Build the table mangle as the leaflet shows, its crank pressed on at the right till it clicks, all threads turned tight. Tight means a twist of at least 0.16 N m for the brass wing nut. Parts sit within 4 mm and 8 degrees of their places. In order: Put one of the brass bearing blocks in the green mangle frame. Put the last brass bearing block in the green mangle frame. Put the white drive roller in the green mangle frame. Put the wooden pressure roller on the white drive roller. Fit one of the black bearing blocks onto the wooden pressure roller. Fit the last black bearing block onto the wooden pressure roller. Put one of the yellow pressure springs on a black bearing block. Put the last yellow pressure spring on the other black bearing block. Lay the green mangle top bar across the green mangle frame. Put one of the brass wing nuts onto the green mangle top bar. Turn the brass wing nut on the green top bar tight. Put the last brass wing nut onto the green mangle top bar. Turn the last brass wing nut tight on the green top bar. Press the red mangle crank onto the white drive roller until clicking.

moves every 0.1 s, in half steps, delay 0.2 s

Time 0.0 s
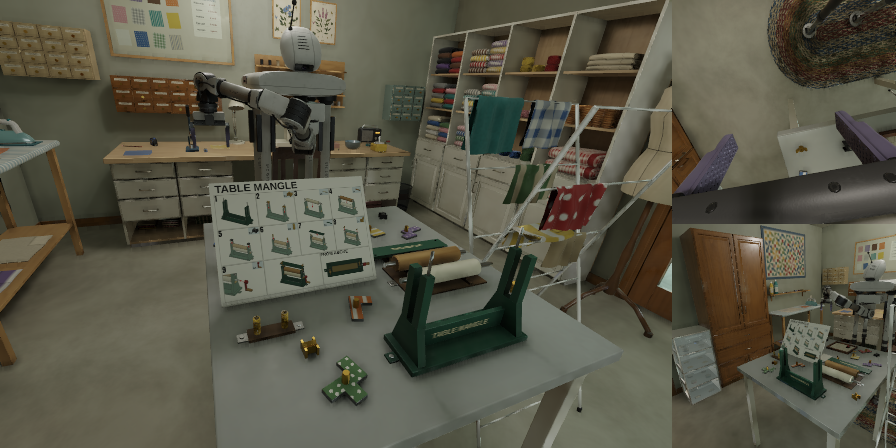C523 R383563572500600500593499536110e468524549

hold
R500496500
R500484500e500484500
R500468500e500468500
R500454500e500456500
R500446500e499452503
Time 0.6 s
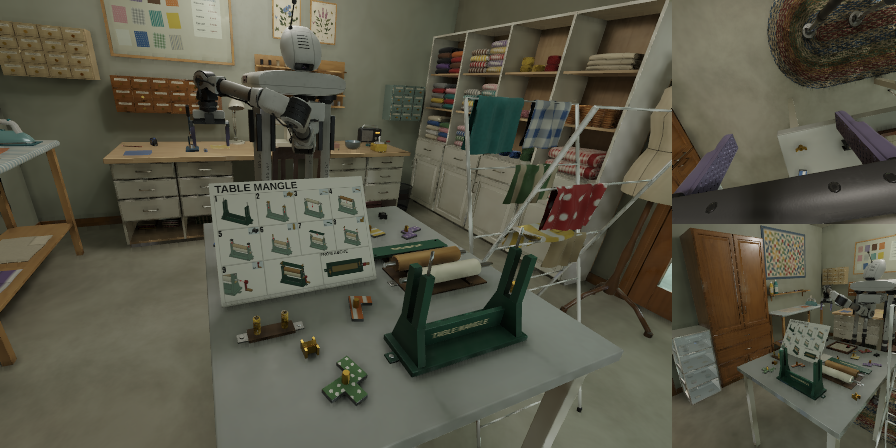C523 R383560571500600500593499536110e468523549

R500452500e498454501
R500456500e500456500
R500456500e500456500
R500456500e500456500
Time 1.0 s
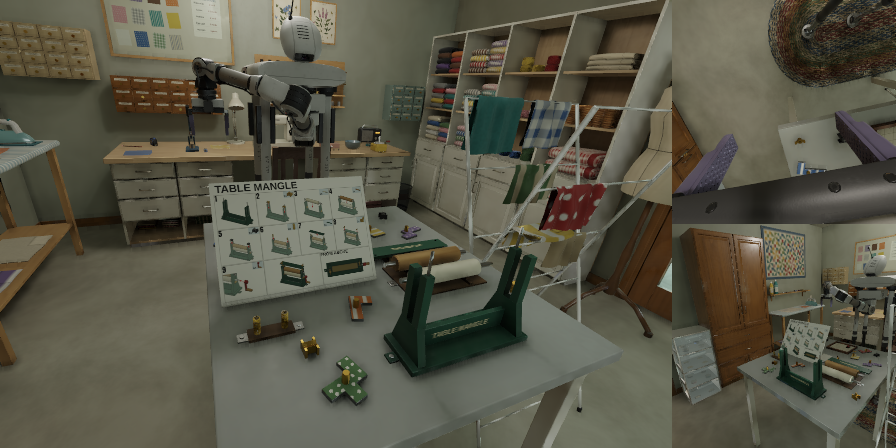C523 R383550572500600500593499536110e468514549

R500456500e500456500
R500458500e500456500
R500458500e500456500
R500466500e501460497
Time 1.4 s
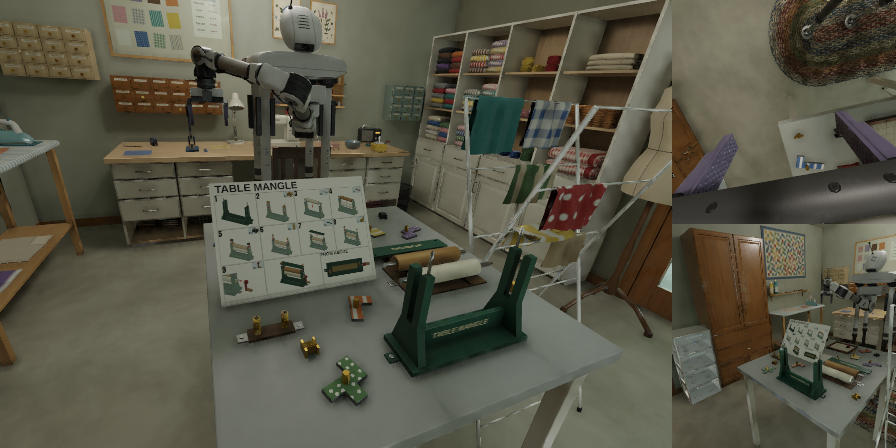C523 R383541571500600500593499536110e468505549

R500478500e501472497
hold
R500500500
hold
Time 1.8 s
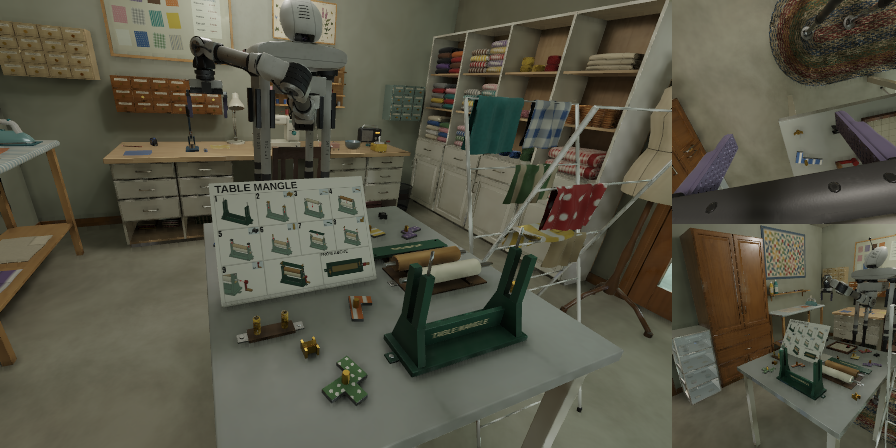C523 R383535572500600500593499536110e468497549

hold
hold
B502499500
B510496500
B520493500
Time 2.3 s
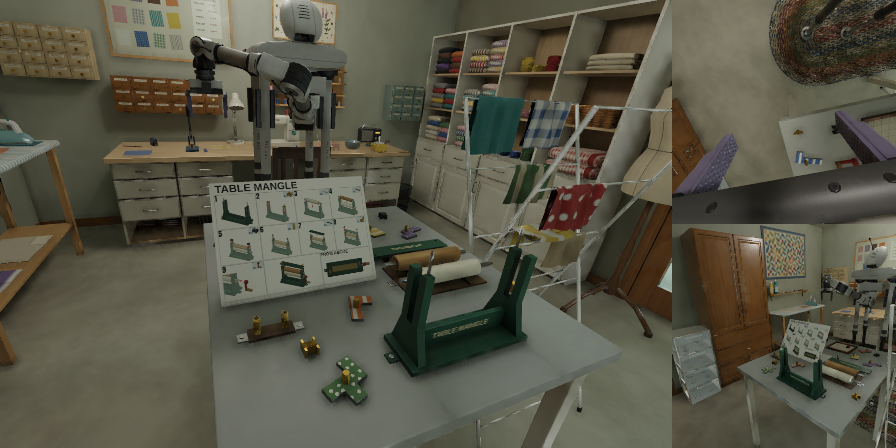C523 R383535572500600500593499536110e468497549

B532489500
B541485501
B550481501
B556479501
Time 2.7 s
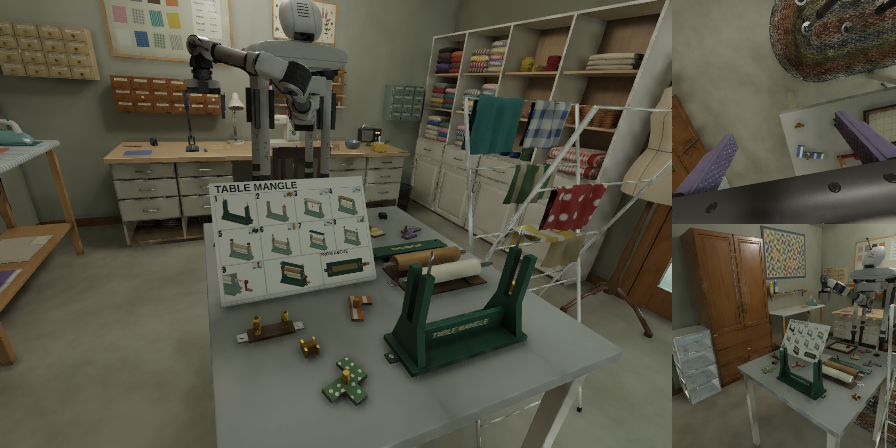C523 R384535562500600500593500536110e468497541

B562477500
B565476501
B566476501
B564477501
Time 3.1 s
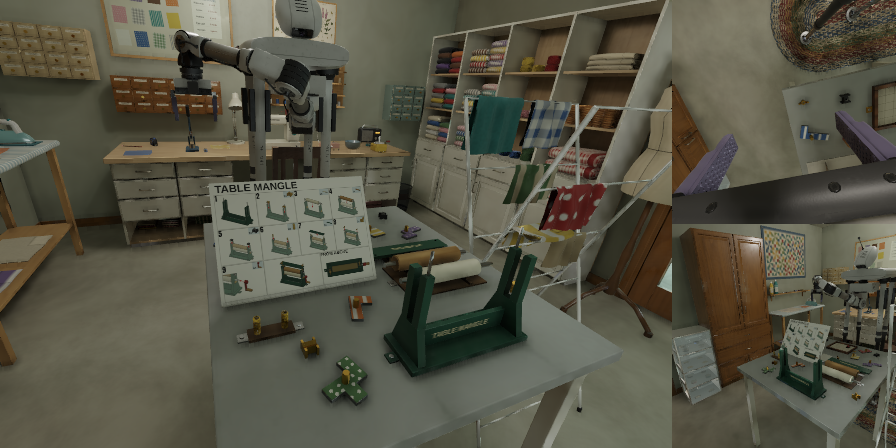C523 R384535532500600500593500536110e469497510

B561477500
B557479500
B551481501
B543484501
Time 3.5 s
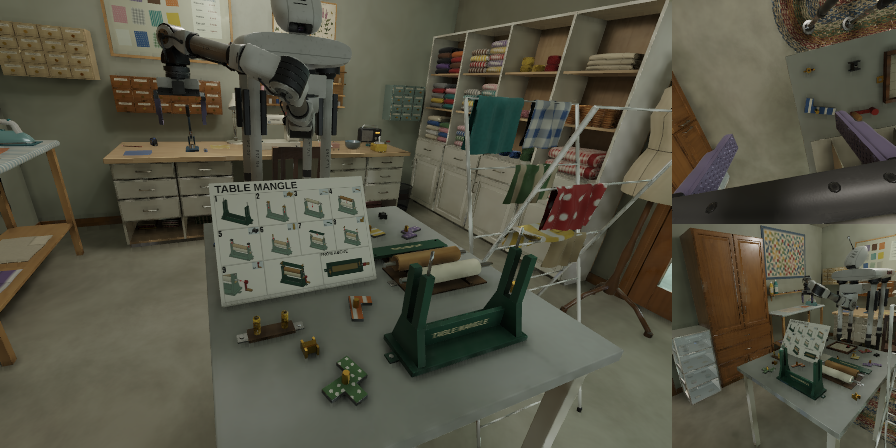C523 R385535508500600501593500536110e470497488

B533488500
B523492500
B512496500
hold
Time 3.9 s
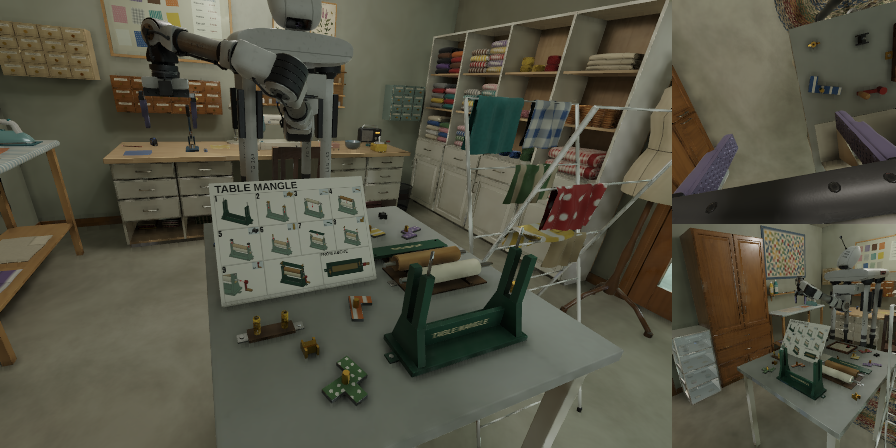C523 R385535490500600501593499536110e470497469

hold
hold
hold
hold
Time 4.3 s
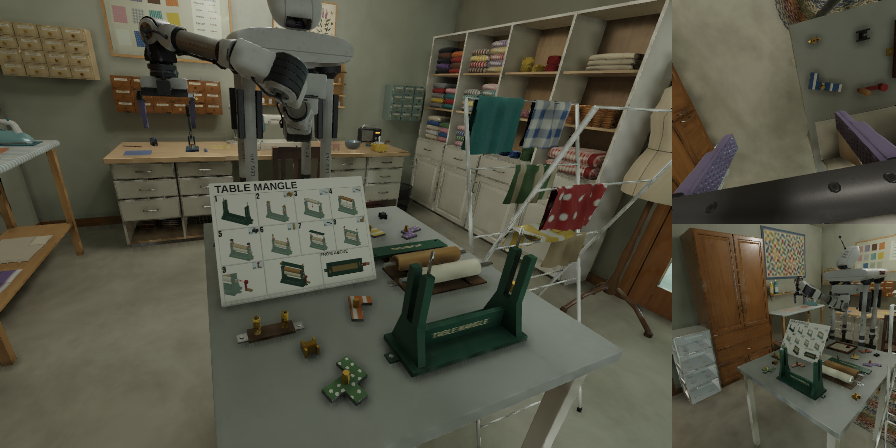C523 R385535488500600500593499536110e470497466

hold
hold
R518500495498490501460
R539502489498478501460
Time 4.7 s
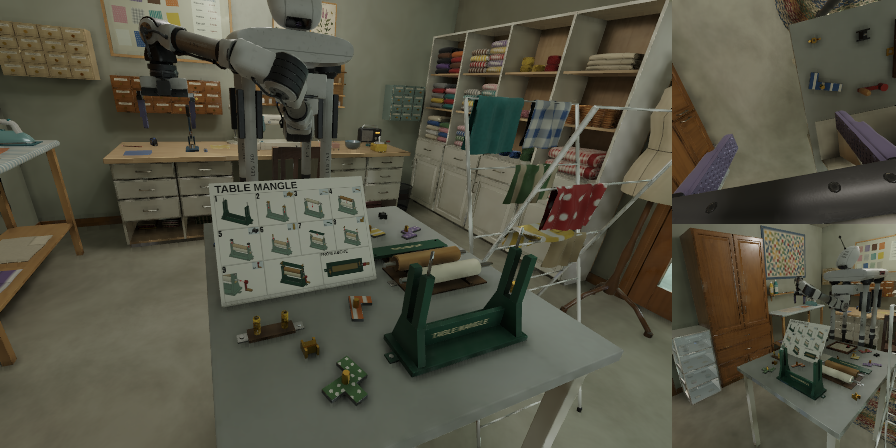C523 R385535488500600500593499536110e470497466

R557502484497470504460
R563502483497464504500
R568502483497462504500
R569504482496462502460
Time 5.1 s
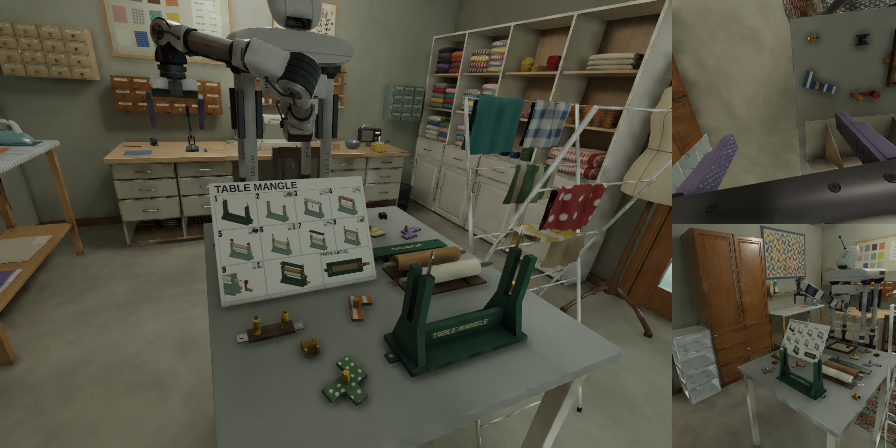C523 R394535486499600499586502551105e478496466

R571504481496462502469
R571504481496460502500
R569506480495460503500
R569506480495462503500
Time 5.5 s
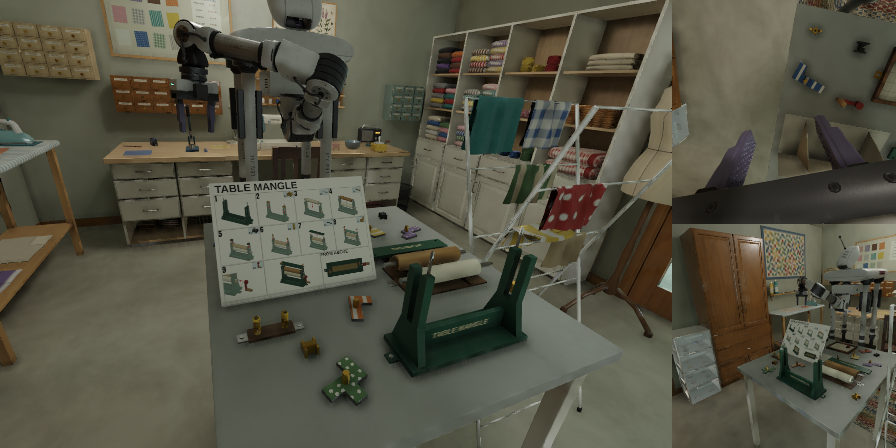C523 R408536482497600496569505573061e495495470

R570506479496462505500
R573508480496462505500
R573508480495462503500
R573508480495462503500
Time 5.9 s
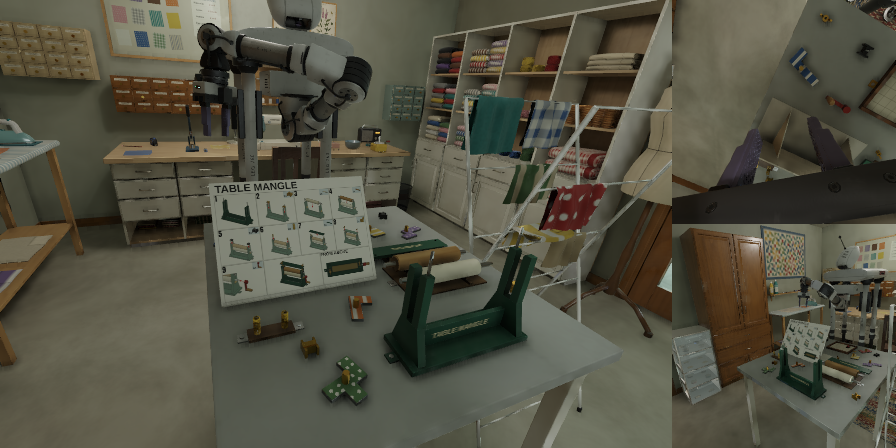C523 R423537478496600491546510588052e512496477

R570508479495460503500
R572510478493460504500
R573512480493462504500
R573512480493462504500
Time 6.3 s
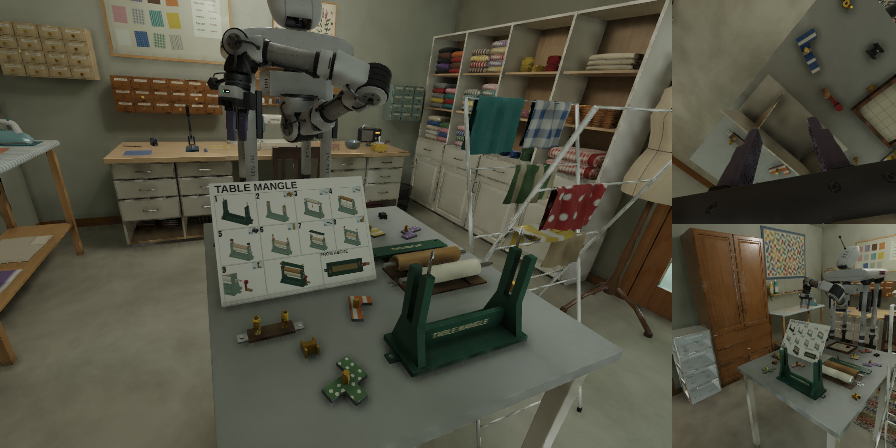C523 R439539473497599485515515598052e530499489

R573510480493462504500
R575512479493462504500
R575512479493462504500
R575514479493460504500
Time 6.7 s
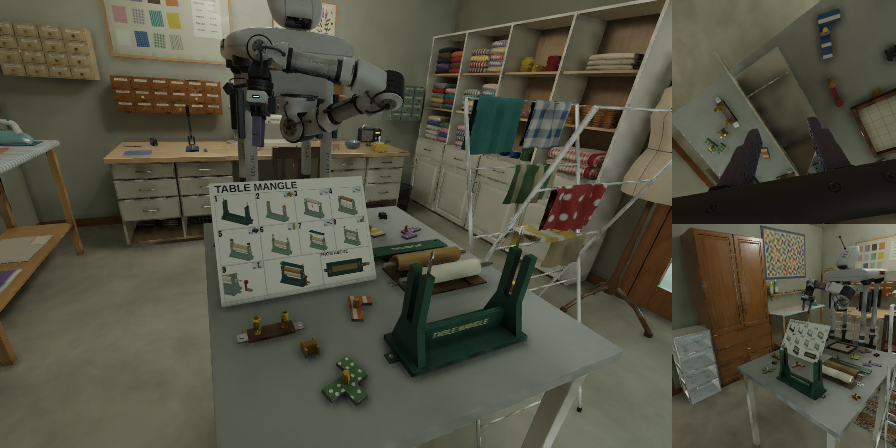C523 R455542469498598480488520597052e542502502

R576514481492460502500
R576516481492462502500
R576516481491462505500
R576516481491462505500
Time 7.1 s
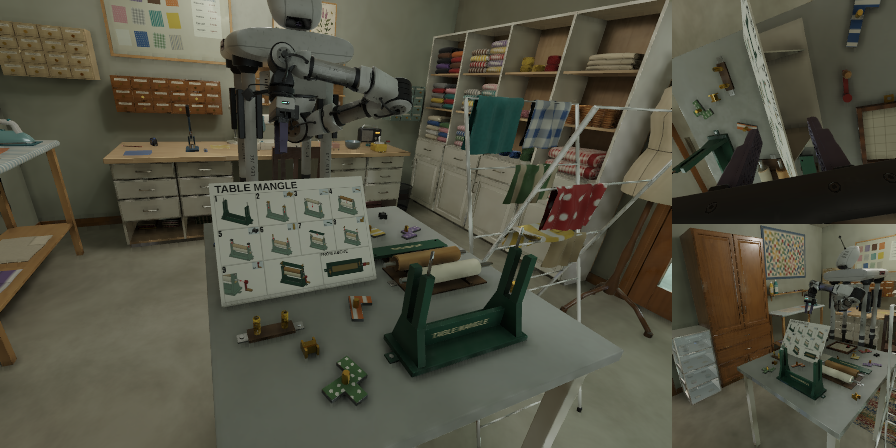C523 R470545464502597474461524589052e550506515

R576516481490462503500
R576518481490462503500
R576518481491462505500
R576518481491462505500
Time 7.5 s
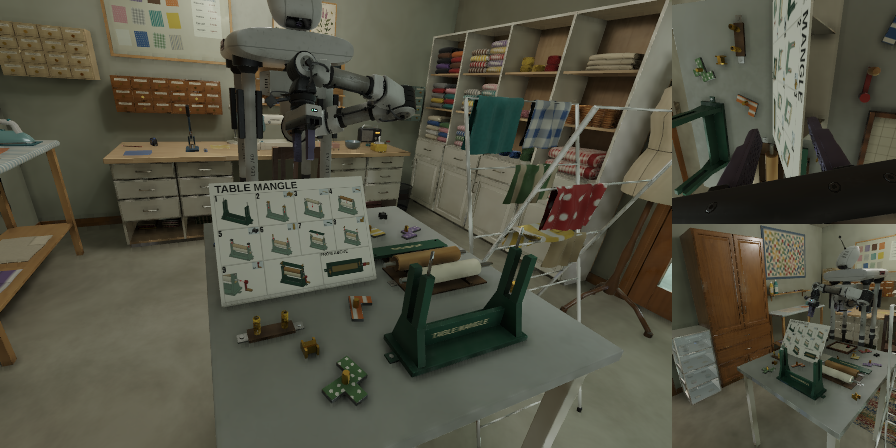C523 R486548460507595470438528573052e556510528

R576520481490462503500
R576520481488462504500
R578520482488462504500
R579522483488462504500e509530538
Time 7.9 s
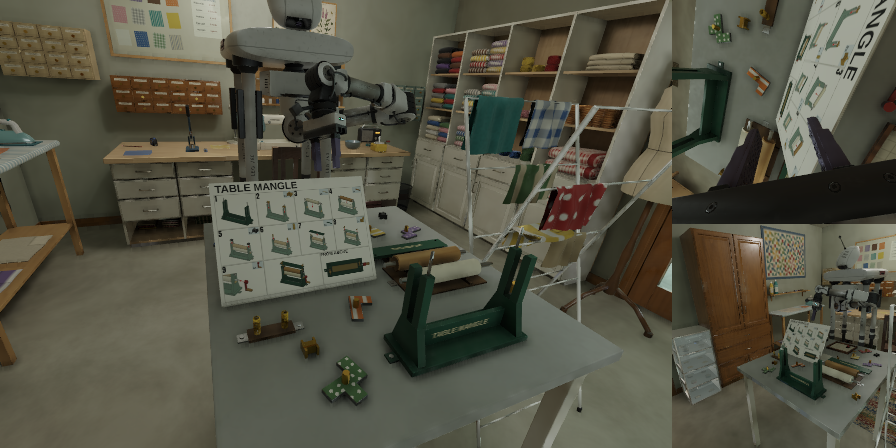C523 R500552457512593466422530555052e558513535

R578524482490462503500e508526532
R577524483488462504500
R578524482488464502500
R578524484488464502500
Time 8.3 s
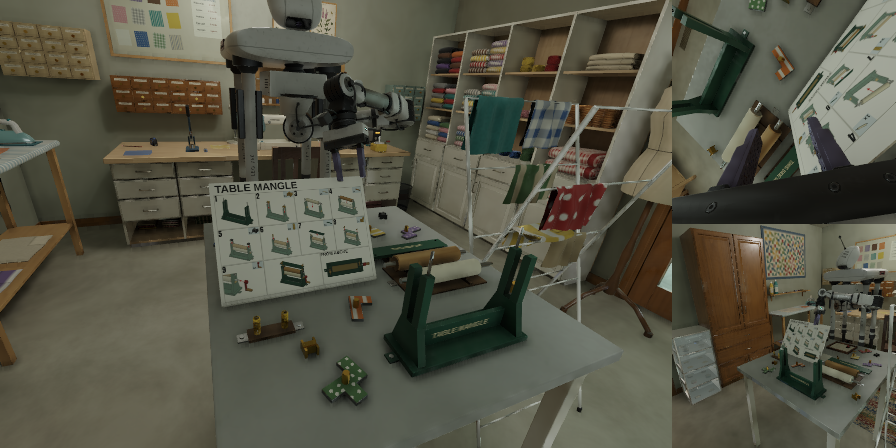C523 R516557453519591464409530529052e560519544

R578526486488462504500
R578526486488462504500
R580528485488462502500
R580530485488462502500
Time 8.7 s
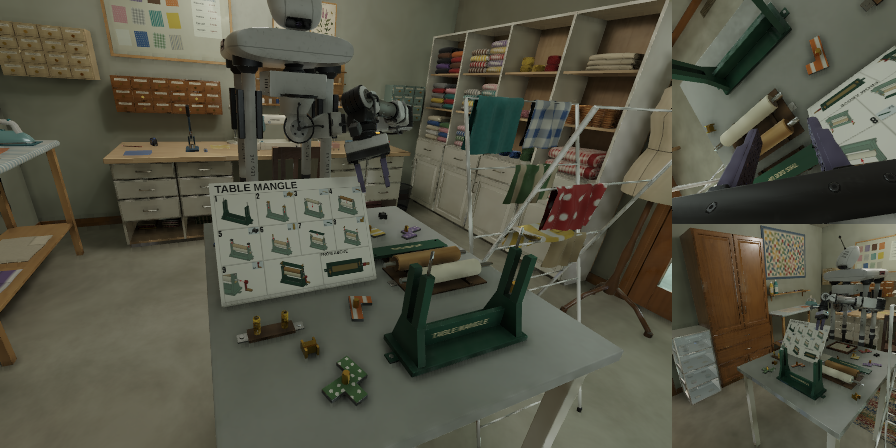C523 R534563449528588462404529498052e561524550

R580530485488462502500
R578530486489462501500
R578532486489464501500
R578532486487464500500
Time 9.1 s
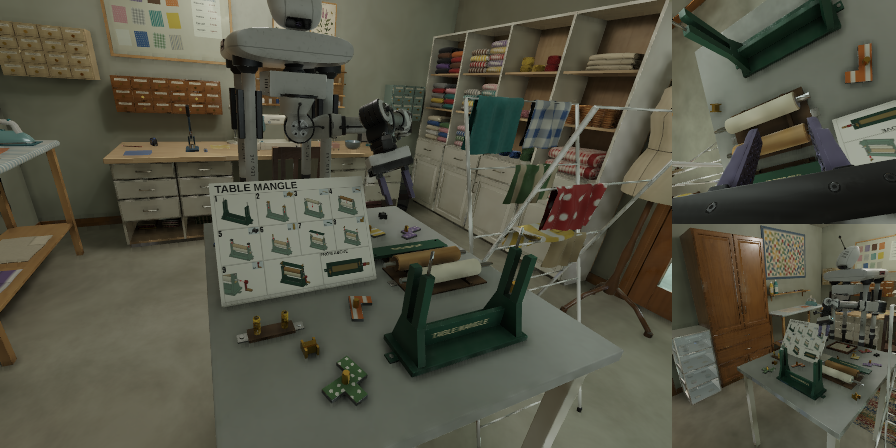C523 R549568447535586463407526473052e561528552

R579534488487462500500
R580534490487462500500
R580536490488462499500
R580536490488462499500
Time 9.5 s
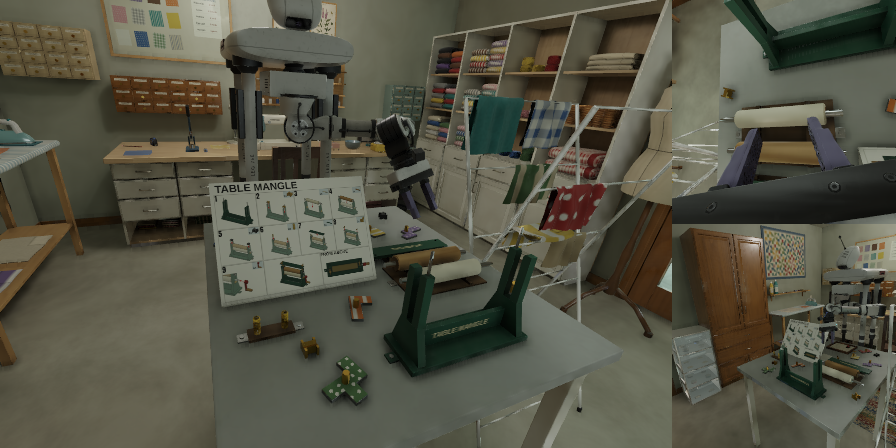C523 R567576444545583467420522444052e561535551

R580538490488464499500
R581540492487464498500
R581540492487462498500
R579542491487462498500
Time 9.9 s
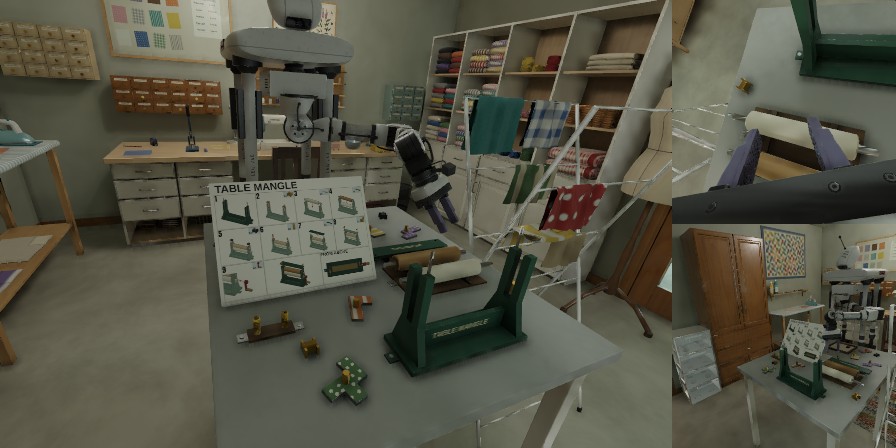C523 R582583442552581473435517426052e561539548

R579542492487462498500
R580546494489462497500
R580546494488462495500
R580548494488462495500
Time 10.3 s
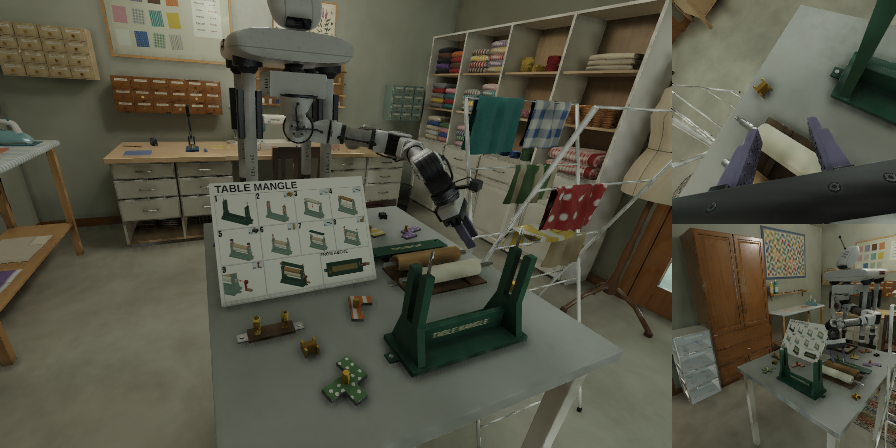C523 R599592440560578482458511410052e560545542

R579546495490464494500
R577548496490464494500
R571544497493468495500
R560540498493472495500
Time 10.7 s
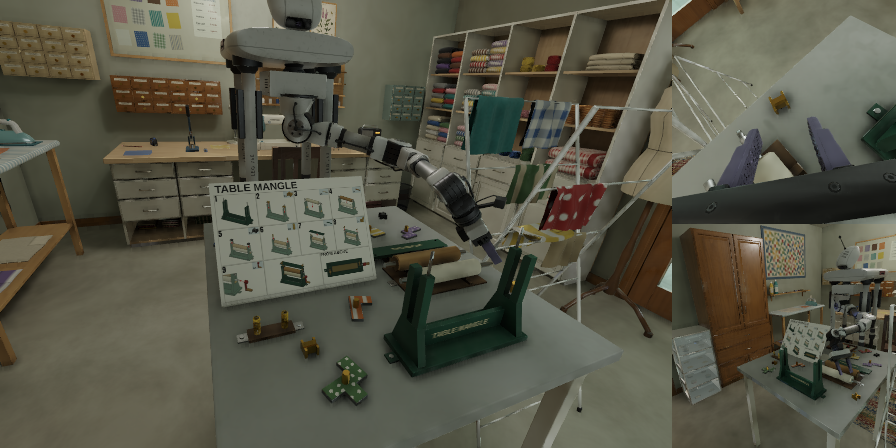C523 R616602439566575493484505401052e559551533

R546530498494478497500
R536524499495482496500
R520512499
hold
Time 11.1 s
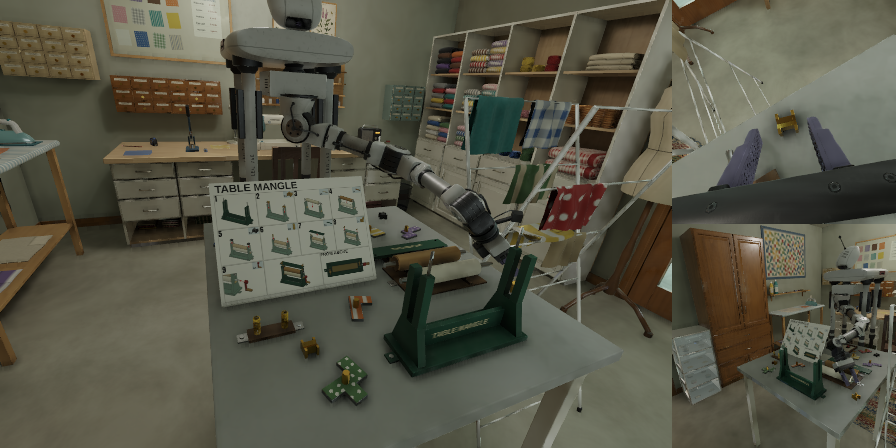C523 R628609439569573503503501400052e555555522

R502498499
hold
hold
hold
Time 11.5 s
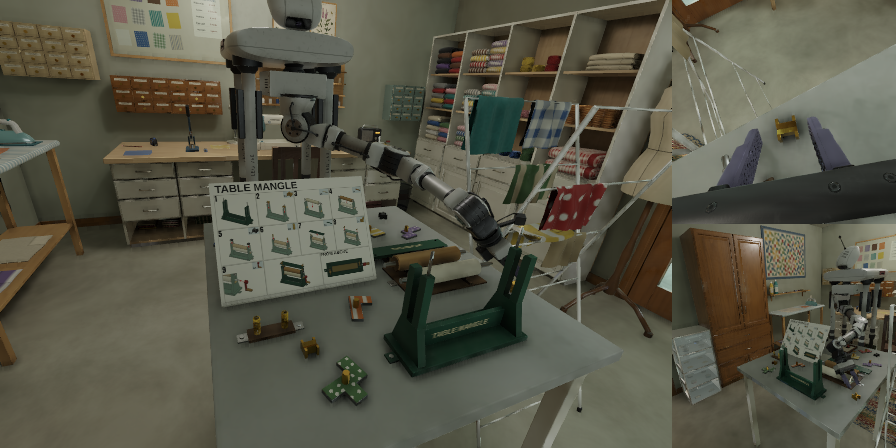C523 R630610439569572504506500400052e554555519

Re504482498
R499500498e506462495
Re507450492
R499500498e504448491
Re502450487
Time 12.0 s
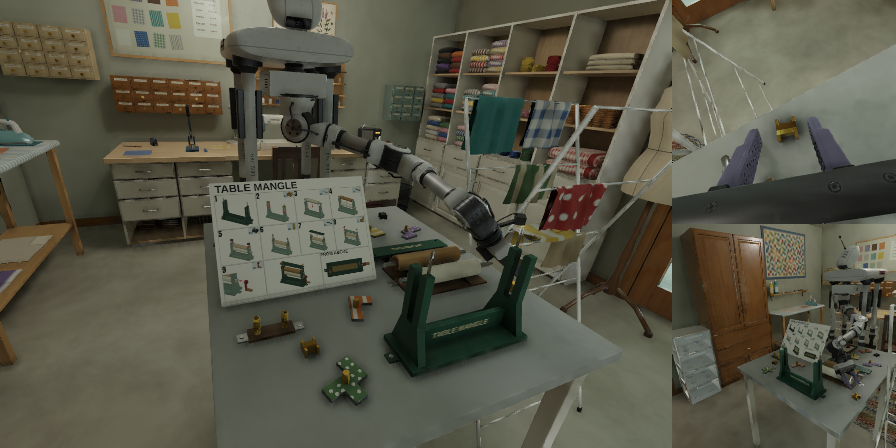C523 R630610439570572504506500400052e555549518

R499500498e499448480
R497500499e496446479
Re495454482
hold
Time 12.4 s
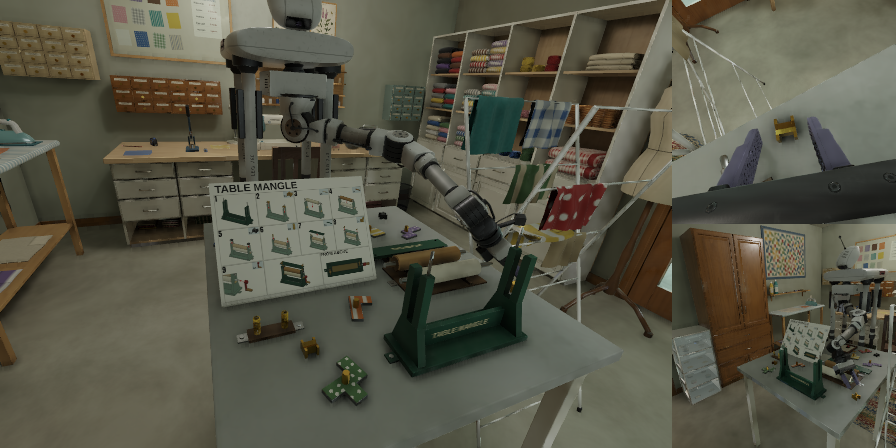C523 R630610439570572504506500400052e555541516

hold
hold
R503504501
R511522503
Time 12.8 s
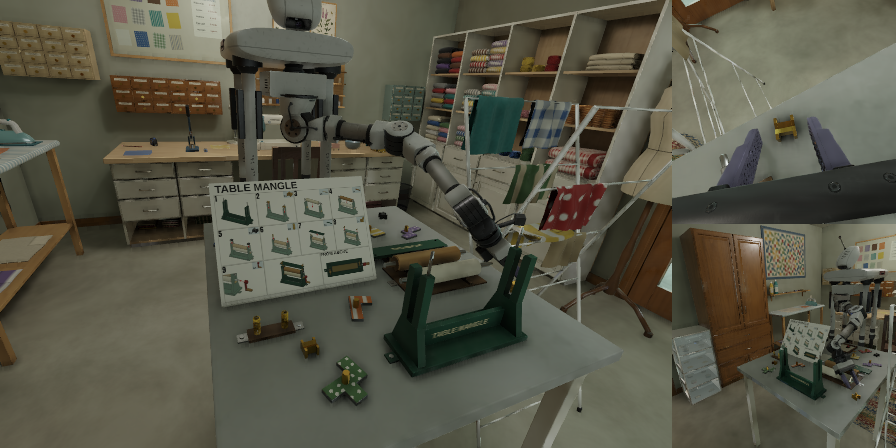C523 R629610439569572504506500400052e555535513

R519544506
R521554505
R520550503
R515540503
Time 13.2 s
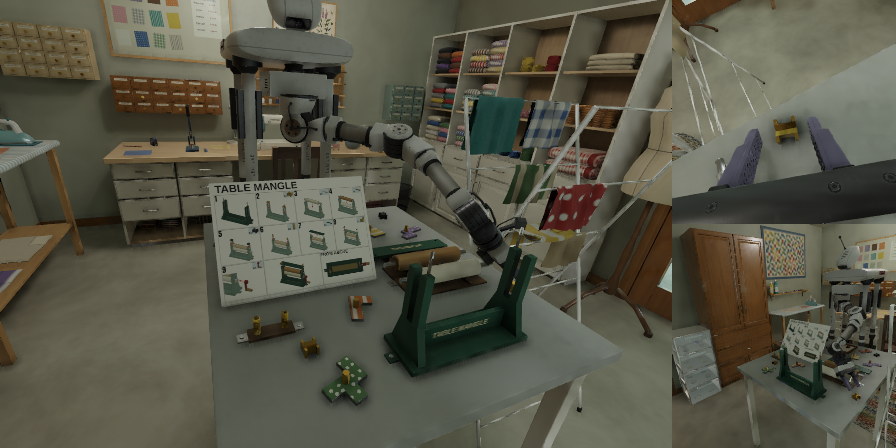C523 R632615440569572504506500400052e554539512

R510530502
R507516501
R503506501
hold
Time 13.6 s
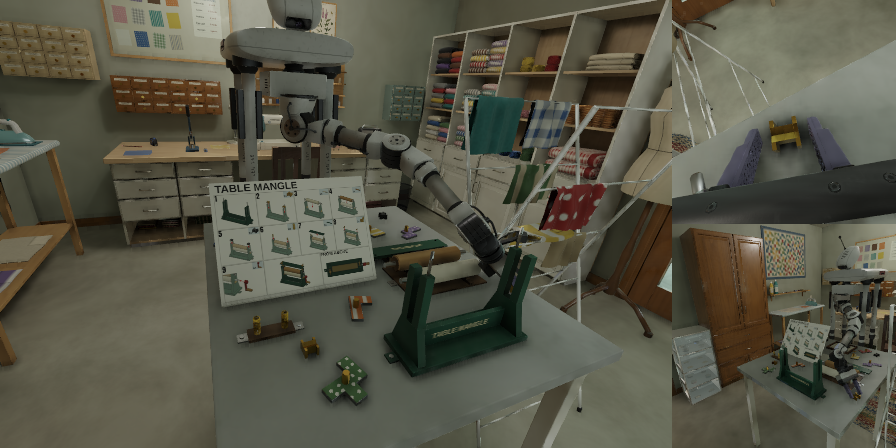C523 R635623440569572504506500400052e552546509

hold
R500498500500500500460
R500500500500500500460
R500500500500500500460
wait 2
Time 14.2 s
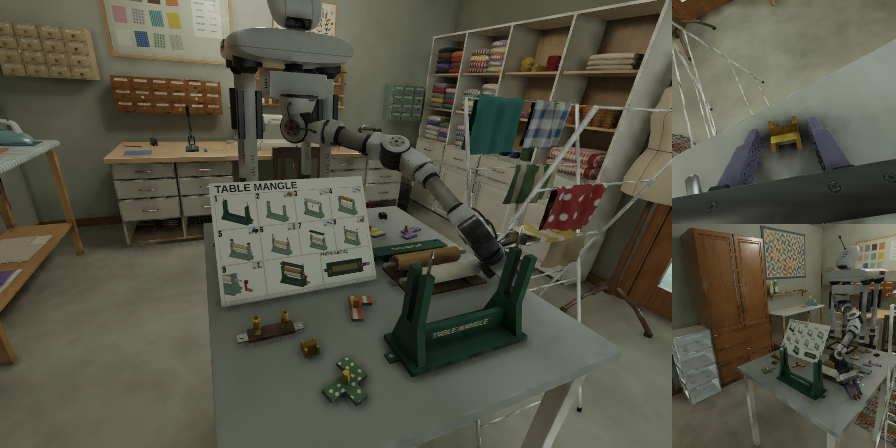C523 R635624440569572504506500400052e552546509

R500500500500500500460
hold
hold
R500496500
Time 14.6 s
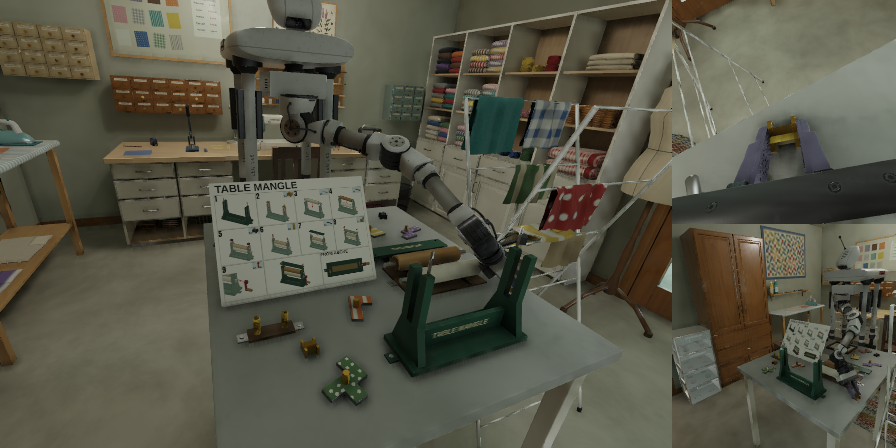C523 R635624440569572504506500400030e552546509

R500478500
R499456498500502500500
R488438490500514504500
R472432481500526509500e520436544
R449428468499534512500e519428544
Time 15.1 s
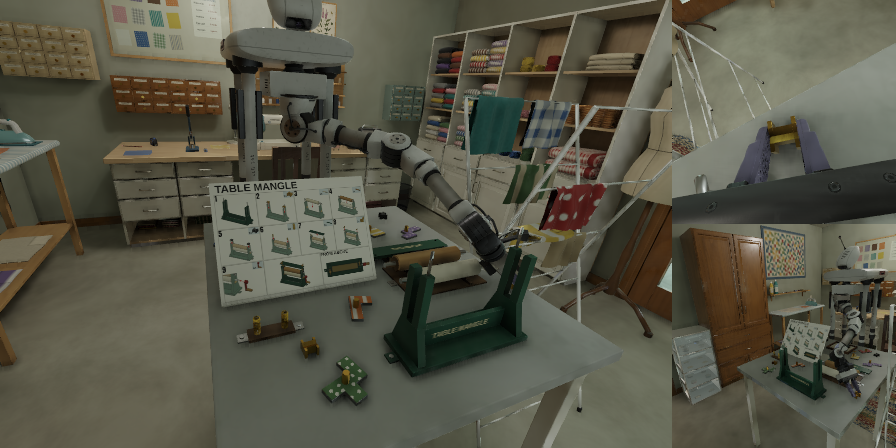C523 R635618440569572503504500400030e554541512

R430428457499536512500
R418432450500534509500
R414438448499532507500
R412442444500530504500
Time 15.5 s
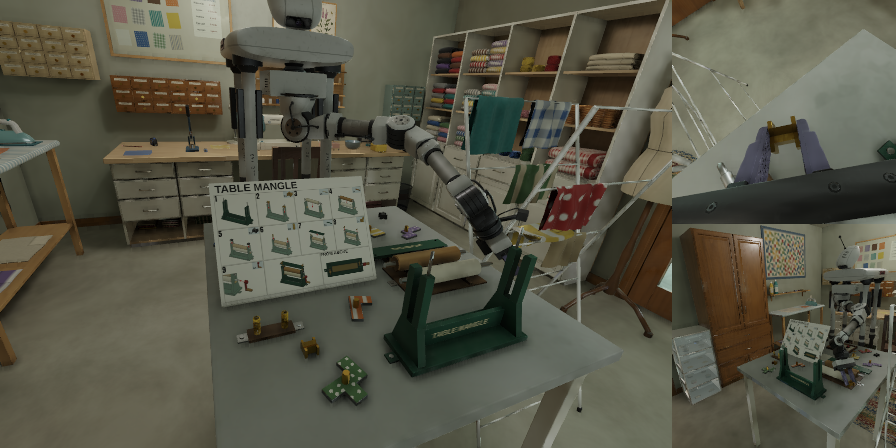C523 R623604433563577487481499402030e557527520

R410444441500530504500
R408446440499530503500
R409448442499530503500
R410450441498530501500
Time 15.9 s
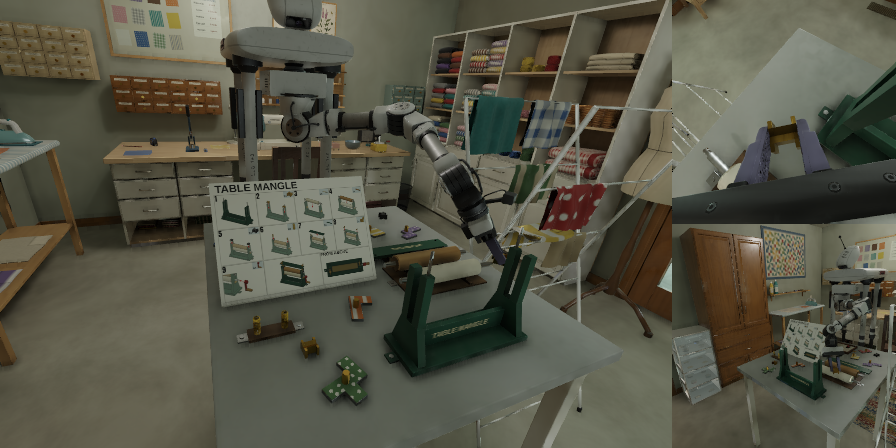C523 R605592422556579475461499408030e556519521

R410450439498530501500
R411450438497530499500
R411450438497530499500
R412452435496532497500e483478473
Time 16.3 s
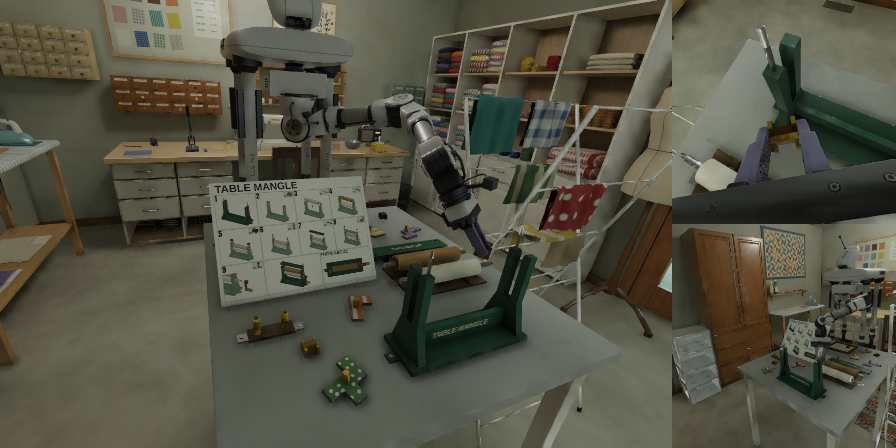C523 R586582409549579463442497419030e554513518

R413452433496534497500e481476472
R415454432495534496500e482484469
R417452431495534496500
R417454432495532494500
